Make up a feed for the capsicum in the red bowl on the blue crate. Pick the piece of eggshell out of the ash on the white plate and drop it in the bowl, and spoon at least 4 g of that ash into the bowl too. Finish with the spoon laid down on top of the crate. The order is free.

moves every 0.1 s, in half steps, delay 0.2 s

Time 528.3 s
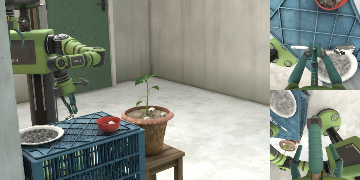C516 R348579729500600500401500514102e291536766 L422646694527596503540491409015e445595752

L504502478500540475500
L504502478500540475500
L504502478500540475500
L504504478500540477500e494490494
L504504478500540477500e497492497
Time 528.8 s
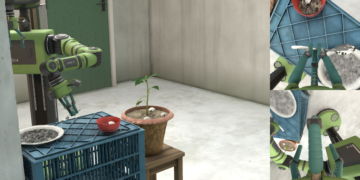C516 R348579729500600500401500514102e291536766 L423647689545589491506487401015e441595749

L504504478500540477500
L504502478500540475500
L504504478500540475500
L505502479500540475500
L505504479500540477500
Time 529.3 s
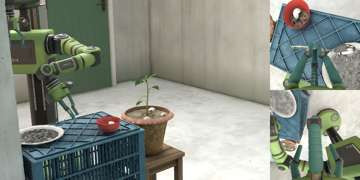C516 R348579729500600500401500514102e291536766 L424648685555580478477489403015e440594748

L505502479500540477500
L505504479500540477500
L505502480500536477500
L503502486500526483500
hold
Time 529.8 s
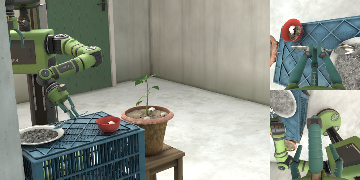C516 R348579729500600500401500514102e291536766 L425648680560570461448496415015e441595749

hold
hold
hold
hold
L502500501
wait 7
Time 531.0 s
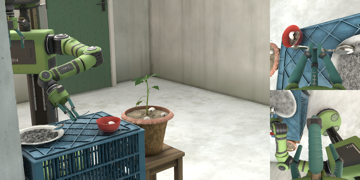C516 R348579729500600500401500514102e291536766 L425649679560566455441499419015e442595750

hold
L499518502
L495534507
L480540516
L461530527
